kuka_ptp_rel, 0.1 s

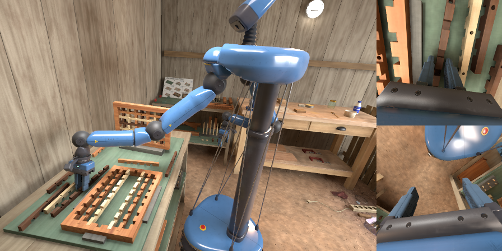R joints -9 -42 138 0 -96 8, 185 -200 800, 0 0 -100, 0 100 0, 94. L joints 57 46 49 -10 -88 -123, 393 762 864, -9 19 -98, 91 40 0, 24. Torso joints 659. Base. Camera -377 1008 1472, 56 -74 -38, -78 -62 6

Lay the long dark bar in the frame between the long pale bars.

L: PTP_REL {A1 0.02, A2 0.00, A3 -0.06, A4 0.01, A5 0.06, A6 -0.01}
